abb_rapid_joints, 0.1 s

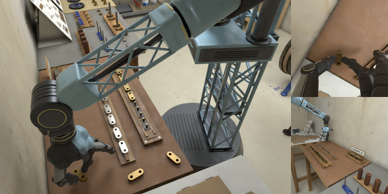R joints -79 67 -55 80 58 63 142, 580 590 58, -1 -1 -100, -61 -79 1, 17, tips 0 -24 176, 30 106 171, 0 16 177, -30 108 169. Torso joints 536. Camera 404 949 672, -4 -74 -67, -100 6 -1
MoveAbsJ [-79.1,67.2,-54.7,80.4,57.6,63.2,141.9], vmax, fine, tool0;
g_MoveTo 16.9;
Set_thumb [0.0,-23.9,175.9];
Set_index [30.3,106.4,170.6];
Set_middle [0.0,16.2,177.4];
Set_ring [-30.3,108.1,169.0];
Set_torso [536.4];

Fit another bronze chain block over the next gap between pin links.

MoveAbsJ [-80.3,61.9,-52.8,88.1,54.1,59.9,123.1], vmax, fine, tool0;
g_MoveTo 2.4;
Set_thumb [0.0,-15.7,173.3];
Set_index [30.3,99.4,174.6];
Set_middle [0.0,6.0,173.5];
Set_ring [-30.3,100.1,174.0];
